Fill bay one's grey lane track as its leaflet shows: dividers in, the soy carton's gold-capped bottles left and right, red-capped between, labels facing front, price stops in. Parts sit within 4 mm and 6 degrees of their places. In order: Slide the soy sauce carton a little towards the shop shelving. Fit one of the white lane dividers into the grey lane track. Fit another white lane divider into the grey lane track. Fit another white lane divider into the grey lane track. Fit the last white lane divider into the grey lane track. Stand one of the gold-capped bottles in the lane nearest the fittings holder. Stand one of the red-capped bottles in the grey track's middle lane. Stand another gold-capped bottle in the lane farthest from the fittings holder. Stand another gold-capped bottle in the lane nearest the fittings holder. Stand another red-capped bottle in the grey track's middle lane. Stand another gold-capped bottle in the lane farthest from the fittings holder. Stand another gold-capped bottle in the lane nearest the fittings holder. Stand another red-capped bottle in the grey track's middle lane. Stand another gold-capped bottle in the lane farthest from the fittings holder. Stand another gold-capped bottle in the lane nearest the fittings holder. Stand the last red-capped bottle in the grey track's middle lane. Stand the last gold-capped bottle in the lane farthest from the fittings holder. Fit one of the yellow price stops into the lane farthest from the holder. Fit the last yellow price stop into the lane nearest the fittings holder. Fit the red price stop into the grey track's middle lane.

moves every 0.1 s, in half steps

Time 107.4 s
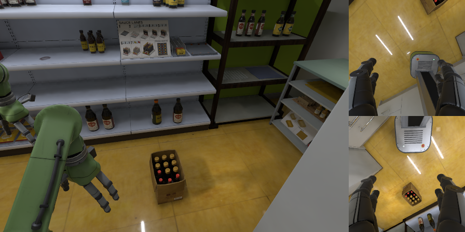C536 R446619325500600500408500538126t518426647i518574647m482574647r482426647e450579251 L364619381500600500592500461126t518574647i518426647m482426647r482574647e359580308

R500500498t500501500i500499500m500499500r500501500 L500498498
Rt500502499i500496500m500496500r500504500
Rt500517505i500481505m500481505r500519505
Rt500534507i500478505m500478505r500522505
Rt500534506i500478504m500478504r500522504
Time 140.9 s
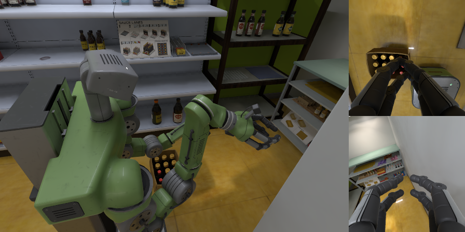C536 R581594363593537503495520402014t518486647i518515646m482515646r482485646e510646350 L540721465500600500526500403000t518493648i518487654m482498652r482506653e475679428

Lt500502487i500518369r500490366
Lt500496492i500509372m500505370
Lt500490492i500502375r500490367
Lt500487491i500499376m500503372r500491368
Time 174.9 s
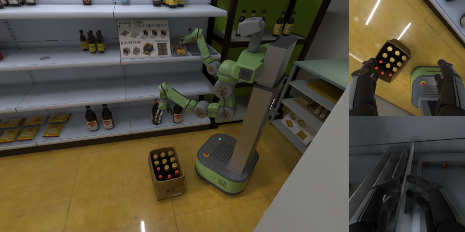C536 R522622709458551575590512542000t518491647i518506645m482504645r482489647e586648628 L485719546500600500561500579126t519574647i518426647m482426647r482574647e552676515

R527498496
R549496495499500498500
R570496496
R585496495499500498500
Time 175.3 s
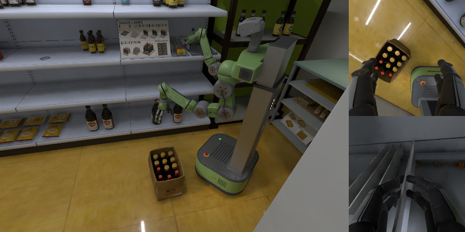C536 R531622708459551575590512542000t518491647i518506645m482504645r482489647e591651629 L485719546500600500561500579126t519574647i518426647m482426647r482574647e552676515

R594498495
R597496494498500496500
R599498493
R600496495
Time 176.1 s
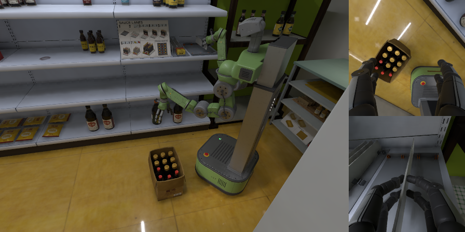C536 R572621706460554574590510542000t518491647i518506645m482504645r482489647e613657631 L485719546500600500561500579126t519574647i518426647m482426647r482574647e552676515

R597496494496500497500
R589498494496500497500
R576498495498500496500
R552500501497500495500
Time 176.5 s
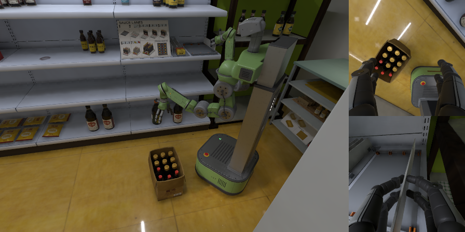C536 R591621705461556573590509542000t518491647i518506645m482504645r482489647e624657631 L485719546500600500561500579126t519574647i518426647m482426647r482574647e552676515

R531502504496500491500
R514500502
hold
hold
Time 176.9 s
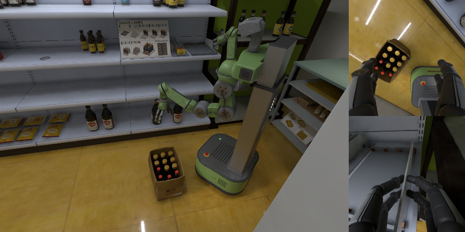C536 R595622706463559572591506542000t518491647i518506645m482504645r482489647e626655631 L485719546500600500561500579126t519574647i518426647m482426647r482574647e552676515

hold
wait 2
R505500502499502498500
R512504505497502499500
R511510504496500500500
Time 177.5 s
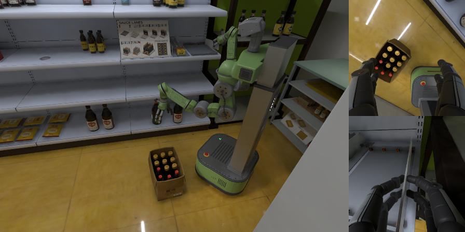C536 R596623707464560571591506541000t518491647i518506645m482504645r482489647e626655631 L485719546500600500561500579126t519574647i518426647m482426647r482574647e552676515

R505514502495500498500
R496512502496502497500
R490508503499504498500t500499499i500495498m500497497r500502499
R489504501499504498500t500498499i500492497m500497496r500503499
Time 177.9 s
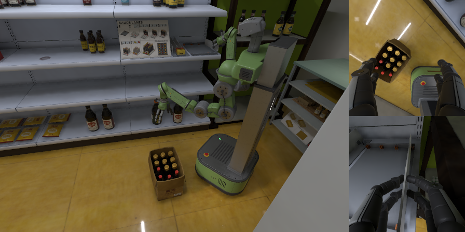C536 R595625707466562571592506539000t518489647i518506644m482505645r482489647e626656631 L485719546500600500561500579126t519574647i518426647m482426647r482574647e552676515

R491502500501504497500i500489496r500504498
R496500500t500502498i500488494m500494495r500506497
Rt500506498i500489494m500492495r500508496
Rt500510497m500490495r500509496
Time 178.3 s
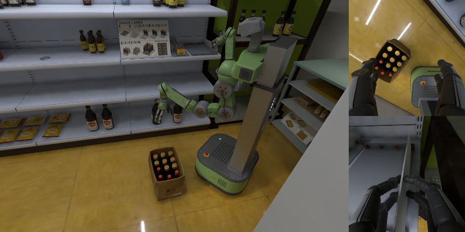C536 R594625708467562571592505538000t518486647i518501643m482504642r482489647e624656631 L485719546500600500561500579126t519574647i518426647m482426647r482574647e552676515

hold
hold
Rt500505499i500501500m500498501r500502500
Rt500507499i500502501m500496501r500503500
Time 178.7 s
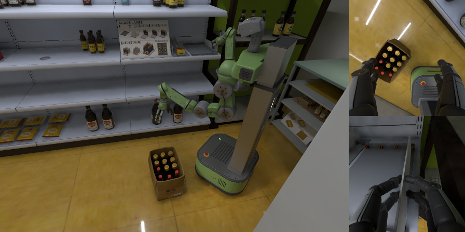C536 R594625708467562571592505538000t518487647i518503643m482505643r482489647e624656631 L485719546500600500561500579126t519574647i518426647m482426647r482574647e552676515

Rt500510498m500494501r500505500
R500496500t500511497i500498499m500492499r500507498
R500490500t500510496i500494498m500491497r500510497
R501480497t500508495i500490495m500491494r500512494
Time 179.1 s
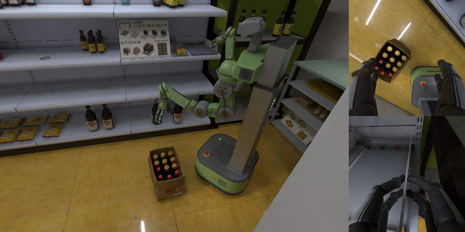C536 R594624707467562571592505538000t518492647i518508645m482503646r482488648e624655631 L485719546500600500561500579126t519574647i518426647m482426647r482574647e552676515

R501472497
R503468496501502502500
R503482492501504506500
R504496489504508512500e504514487
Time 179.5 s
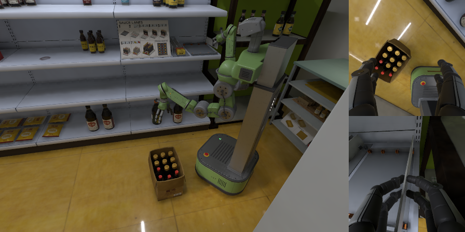C536 R594620707467561572593507536000t518491646i518506644m482504644r482489647e624651632 L485719546500600500561500579126t519574647i518426647m482426647r482574647e552676515

R504506491504508512500e505522484
R504508491503506510500
hold
hold
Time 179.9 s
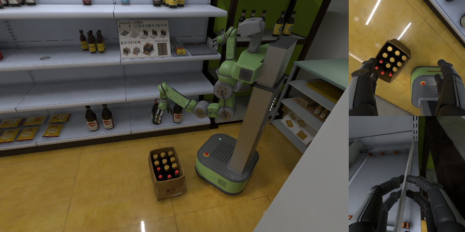C536 R595621706466558574594512533000t518491646i518506644m482504644r482489647e625655629 L485719546500600500561500579126t519574647i518426647m482426647r482574647e552677515

R501498497501500502500
hold
hold
R493502499497500499500
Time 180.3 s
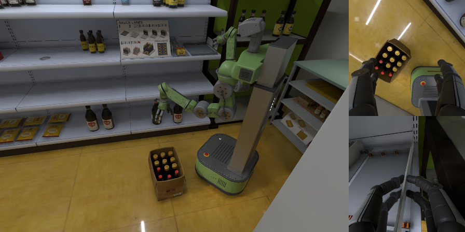C536 R595621706466558574594513533000t518491646i518506644m482504644r482489647e625655629 L485719546500600500561500579126t519574647i518426647m482426647r482574647e552677515

R484504499
R487510500495500498500
R494514501494500496500
R502512504495496494500
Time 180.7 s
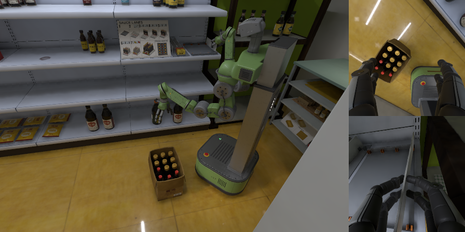C536 R592624706467561572594512533000t518491646i518506643m482504644r482489647e623655629 L485719546500600500561500579126t519574647i518426647m482426647r482574647e552677515

R505508506499494489500t500499500i500494499m500498498r500503499
R508504507501492488500t500498501i500492499m500496497r500505499
R508502507503492487500i500489498m500495495r500506498
Rt500503500i500489497m500493495r500508497
